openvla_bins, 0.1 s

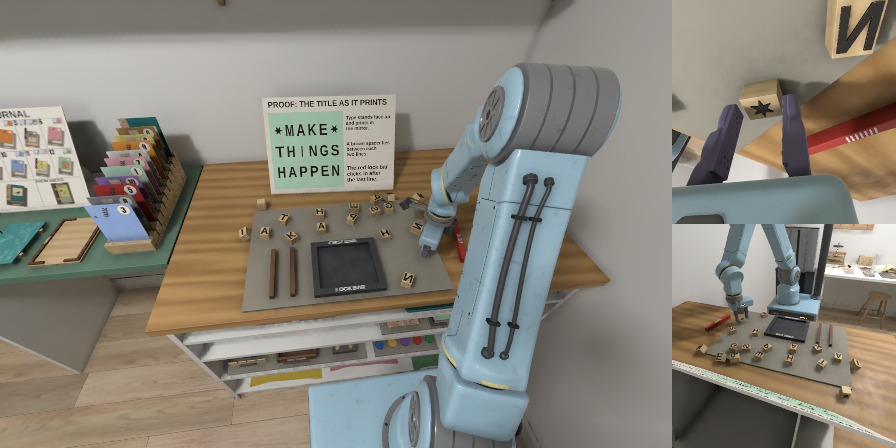R 253 47 755, 0 69 72, 47 -64 61, 37. Camera 621, 0 -69 -72

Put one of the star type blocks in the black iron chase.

127 129 128 128 128 128 131
